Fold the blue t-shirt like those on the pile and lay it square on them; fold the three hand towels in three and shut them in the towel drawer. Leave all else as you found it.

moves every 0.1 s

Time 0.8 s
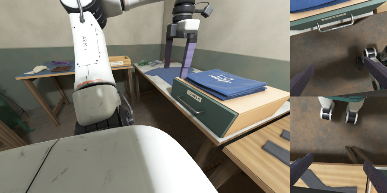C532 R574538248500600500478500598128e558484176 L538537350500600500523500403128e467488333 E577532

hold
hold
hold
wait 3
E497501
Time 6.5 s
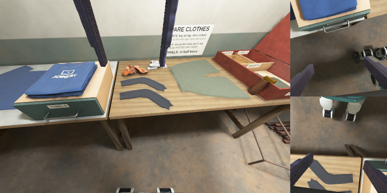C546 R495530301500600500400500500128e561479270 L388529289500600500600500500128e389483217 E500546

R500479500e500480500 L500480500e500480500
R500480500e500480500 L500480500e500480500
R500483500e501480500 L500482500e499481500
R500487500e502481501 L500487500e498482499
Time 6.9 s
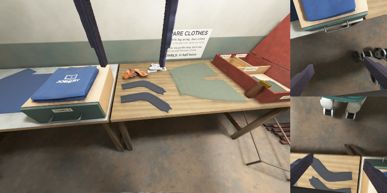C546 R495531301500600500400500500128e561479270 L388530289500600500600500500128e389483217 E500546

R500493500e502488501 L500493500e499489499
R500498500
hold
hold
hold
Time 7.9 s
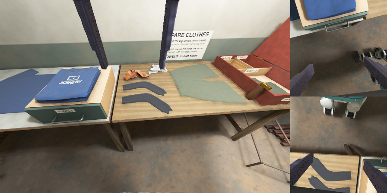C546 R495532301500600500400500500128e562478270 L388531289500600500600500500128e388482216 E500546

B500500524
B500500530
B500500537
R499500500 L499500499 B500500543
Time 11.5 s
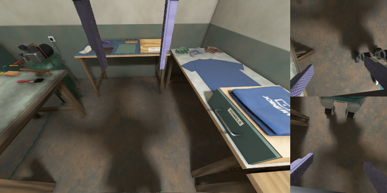C546 R495532301500600500400500500128e562478270 L388531289500600500600500500128e388482216 E500546

B503500500
B508500500
B513500500
B517500500
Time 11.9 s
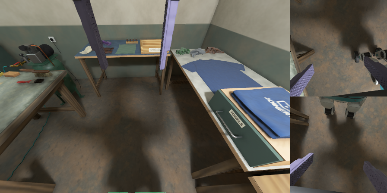C546 R495532301500600500400500500128e562478270 L388531289500600500600500500128e388482216 E500546

R500500501 B522500500
B527500500
B532500500
B536500501
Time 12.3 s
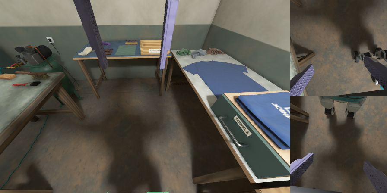C546 R495532301500600500400500500128e562478270 L388531289500600500600500500128e388482216 E500546

B540500501
B545500500
B549500500
B552500500
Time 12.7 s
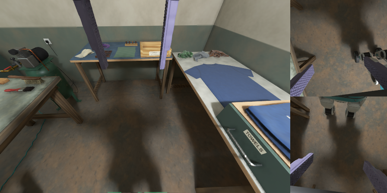C546 R495532301500600500400500500128e562478270 L388531289500600500600500500128e388482216 E500546

B555500500
B558500500
B561500501
B563500501
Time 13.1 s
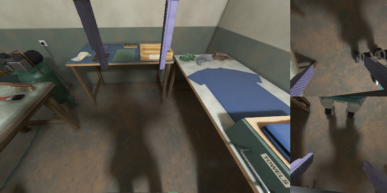C546 R495532301500600500400500500128e562478270 L388531289500600500600500500128e388482216 E500546

B566500500
B568500500
B570500501
B571500501
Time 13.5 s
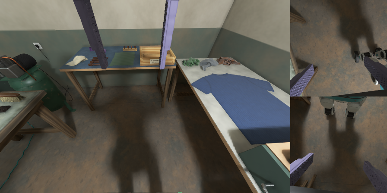C546 R495532301500600500400500500128e562478270 L388531289500600500600500500128e388482216 E500546

B572500500
B572500500
B573500500
B573500501
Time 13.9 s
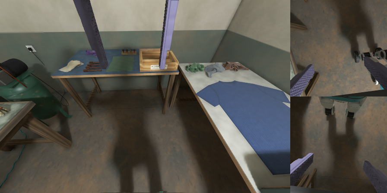C546 R495532301500600500400500500128e562478270 L388531289500600500600500500128e388482216 E500546

B572500501
B572500500
B571500500
B569500500
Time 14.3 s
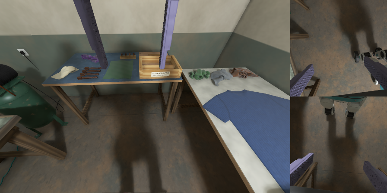C546 R495532301500600500400500500128e562478270 L388531289500600500600500500128e388482216 E500546

B567500501
B566500501
B564500500
B561500500
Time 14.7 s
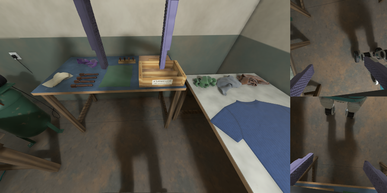C546 R495532301500600500400500500128e562478270 L388531289500600500600500500128e388482216 E500546

B557500500
B554500500
B551500501
B548500501
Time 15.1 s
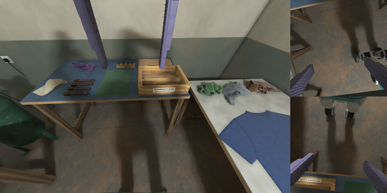C546 R495532301500600500400500500128e562478273 L388531289500600500600500500128e388482219 E500546

B544500500
B540500500
B535500500
B530500500
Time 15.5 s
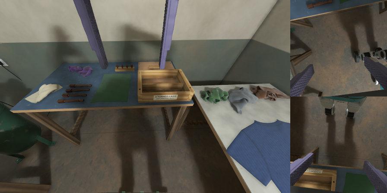C546 R495532301500600500400500500128e562478270 L388531289500600500600500500128e388482216 E500546

B526500500
B522500500
B517500500
B512500500
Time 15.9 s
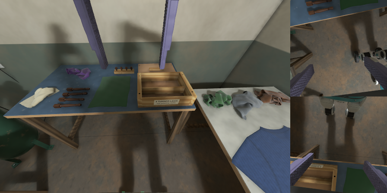C546 R495532301500600500400500500128e562478270 L388531289500600500600500500128e388482216 E500546

B507500500
hold
B501500496
B503500489
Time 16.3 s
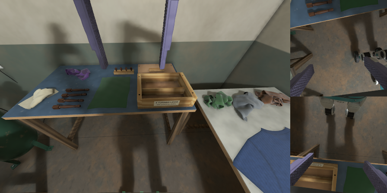C546 R495532301500600500400500500128e562478270 L388531289500600500600500500128e388482216 E500546

B506500482
B509500475
R501500501 L501500502 B512500468
B514500462
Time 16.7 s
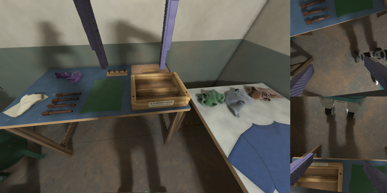C546 R495532301500600500400500500128e562478270 L388531289500600500600500500128e388482217 E500546

L501500501 B515500457
B517499451
B519499445
L501500501 B521499440
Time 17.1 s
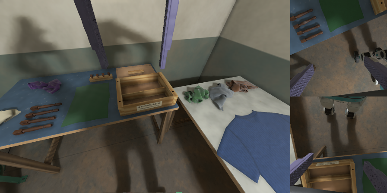C546 R495532301500600500400500500128e562478270 L388531290500600500600500500128e389482217 E500546

R501501501 B522499436
B524498432
R501500500 B525498428
B526498425
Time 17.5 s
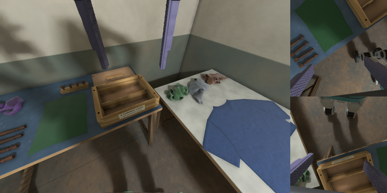C546 R495532302500600500400500500128e562478270 L388531290500600500600500500128e389482217 E500546

B527498423
B528498421
L501500501 B528498419
B528498418
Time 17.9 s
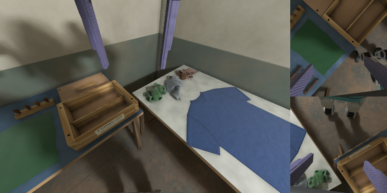C546 R495532301500600500400500500128e562478270 L388531290500600500600500500128e389482217 E500546

B528498418
B528498418
B528498419
B528498420
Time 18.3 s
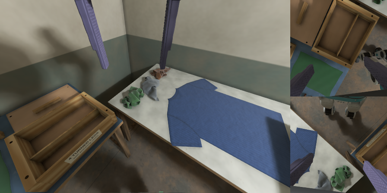C546 R495532301500600500400500500128e562478270 L388531290500600500600500500128e389482217 E500546

B527498422
B526498425
B525498428
B524498432
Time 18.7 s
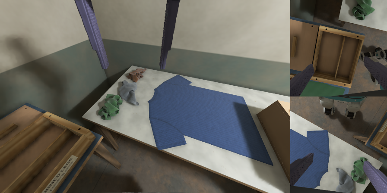C546 R495532301500600500400500500128e562478270 L388531290500600500600500500128e389482217 E500546

L500500499 B522499436
B520499440
B519499445
B517499451
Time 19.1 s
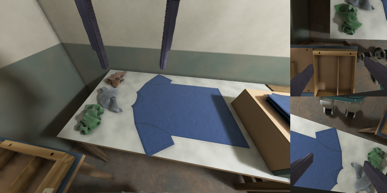C546 R495532301500600500400500500128e562478270 L388531290500600500600500500128e389482217 E500546

B515499456
L499500499 B513500462
B511500468
R499500499 B509500475
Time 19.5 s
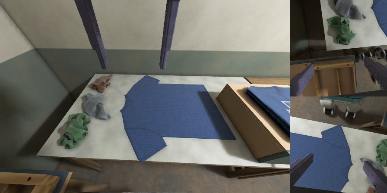C546 R495532301500600500400500500128e562478270 L388531290500600500600500500128e388482217 E500546

B507500482
R499500499 L499499499 B504500489
B501500495
hold
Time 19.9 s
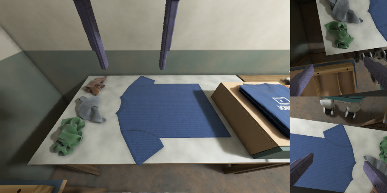C546 R495532301500600500400500500128e562478270 L388531289500600500600500500128e388482216 E500546

L500500499
hold
R500500501
hold
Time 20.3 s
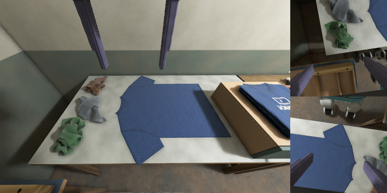C546 R495532301500600500400500500128e562478270 L388531289500600500600500500128e388482216 E500546

hold
E499500
E485498
E458493
E424488
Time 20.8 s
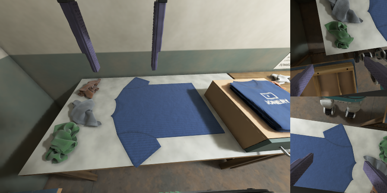C545 R490532301500600500400500494128e559478274 L384531282500600500600500506128e389482209 E496545

E393483
E373480
E367479
E375480
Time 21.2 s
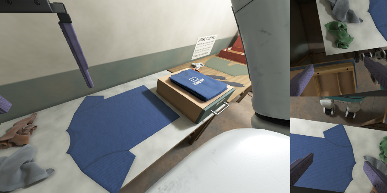C540 R451534281500600500420500440128e523481297 L373533207500600500580500560128e417484149 E463540

E398484
E432489
hold
hold
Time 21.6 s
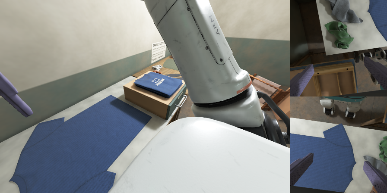C537 R437535263500600500441500419128e502482299 L383534170500600500559500581128e443486127 E446537

hold
hold
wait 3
E509501
E533504
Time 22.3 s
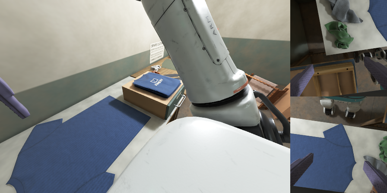C537 R437535263500600500441500419128e502482299 L384534170500600500559500581128e443486127 E446537

E566507
E598510
E622513
E633514
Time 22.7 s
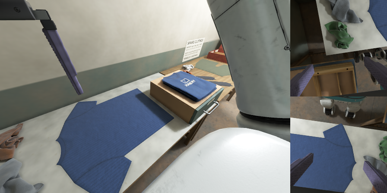C539 R455534284500600500416500446128e528481295 L372533216500600500584500554128e412485155 E467539

E629514
E610512
E579509
hold
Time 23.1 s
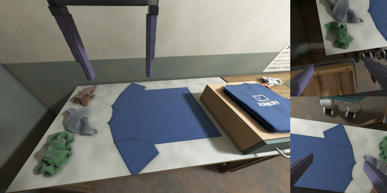C543 R490533300500600500400500494128e559480274 L384532281500600500600500507128e389483208 E496543

hold
hold
hold
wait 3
B500500501
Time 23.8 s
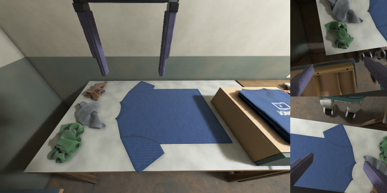C543 R495533301500600500400500500128e562479270 L388532289500600500600500500128e388483216 E500543

B499500507
B497500515
B496500524
L499500498 B495500532
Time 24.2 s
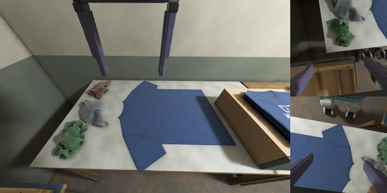C543 R495533301500600500400500500128e562479270 L388532289500600500600500500128e388483216 E500543

R499500500 B494500540
B492500548
B491499555
B490499561
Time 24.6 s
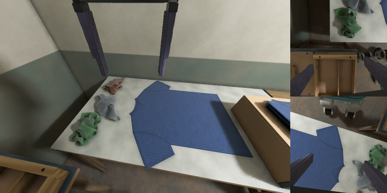C543 R494533301500600500400500500128e562479270 L388532288500600500600500500128e388483215 E500543

B490499566
B489499571
R499500500 L499500499 B488499574
B487500577
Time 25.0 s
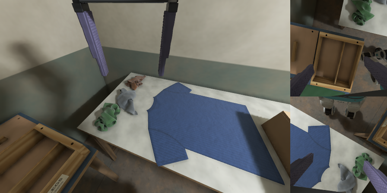C543 R494533301500600500400500500128e561479270 L387532288500600500600500500128e388483215 E500543

B487500579
B488499580
B488498580
R501500500 B487499578
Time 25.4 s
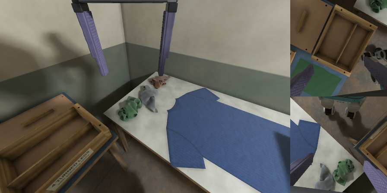C543 R494533301500600500400500500128e561479270 L387532288500600500600500500128e388483215 E500543

B487499576
B488499573
B489499569
B490500564
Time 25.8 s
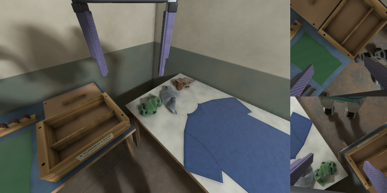C543 R494533301500600500400500500128e561479270 L387532288500600501600500500128e388483215 E500543

B491500559
L500500501 B492500552
B493499545
B494499538
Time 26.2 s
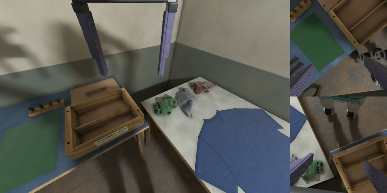C543 R494533301500600500400500500128e562479270 L387532289500600500600500500128e388483216 E500543

B495500530
R501500500 B497500521
L500500501 B498500512
L502500502 B498500504
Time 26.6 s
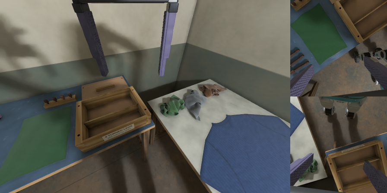C543 R494533301500600500400500500128e562479270 L387532289500600501600500500128e388483215 E500543

R501500501 B490500500
B476500499
B461500499
R500498495 B450500500
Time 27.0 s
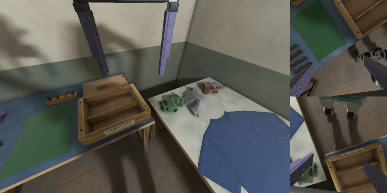C543 R495533301500600499400500500128e562479269 L388532289500600500600500500128e388483215 E500543

B444500500
B444500500
B447500499
B455500499
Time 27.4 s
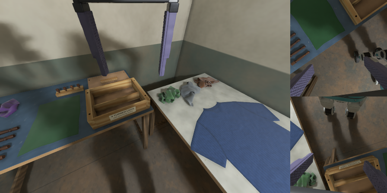C543 R495533301500600500400500500128e562479270 L388532289500600500600500500128e388483216 E500543

B467500500
B481500500
B494500499
B501500494
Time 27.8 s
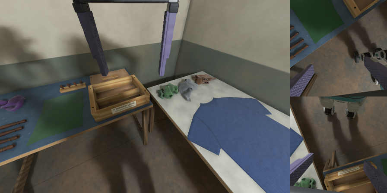C543 R495533301500600500400500500128e562479270 L388532289500600501600500500128e388483216 E500543

B502500486
B500500476
B499500468
B499500460
